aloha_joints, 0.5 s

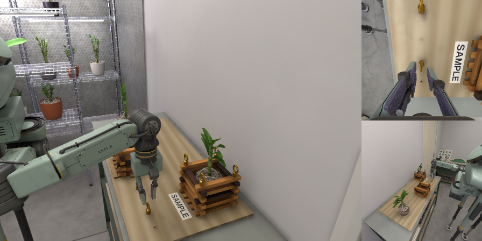R joints 97 105 -73 108 110 -101 -75, 565 -291 908, 0 0 -100, 100 0 0, 22. Torso joints 557. Base. Camera 396 -921 1454, 37 84 -41, 92 -39 2
[1.699, 1.828, -1.282, 1.881, 1.912, -1.754, -1.316, 0.18, 0.557, 0.000, 0.000, 0.000]

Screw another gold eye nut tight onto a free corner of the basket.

[1.707, 1.828, -1.305, 1.895, 1.903, -1.730, -1.317, 0.18, 0.558, 0.000, 0.000, 0.000]
